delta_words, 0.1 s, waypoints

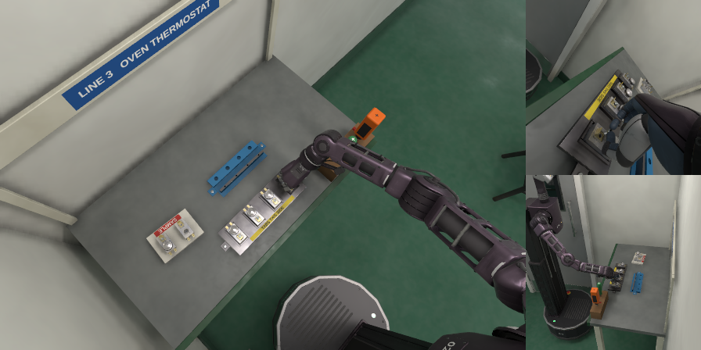R 145 951 296, -8 99 12, -72 3 -69, 0, tips 14 27 91, 16 44 92, 6 37 57, -8 34 51, -18 34 46. Base. Camera 1824, 6 95 32, 100 -6 0

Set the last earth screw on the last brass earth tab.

R down 4 tipaway 0 close 1t500503499i500497499m500500500r500500501l500500500 B500500500
